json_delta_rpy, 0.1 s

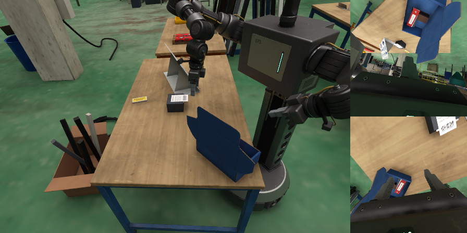R 446 -138 1075, 5 -4 -100, -70 -71 -1, 80. L 374 267 1157, 15 -75 -65, 97 25 -7, 0. Base. Camera 900 593 1633, -31 -69 -65, -88 47 -9

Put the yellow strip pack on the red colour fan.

{"base": {"forward": 1.1, "left": 0.0, "turn_left": 2.1}}
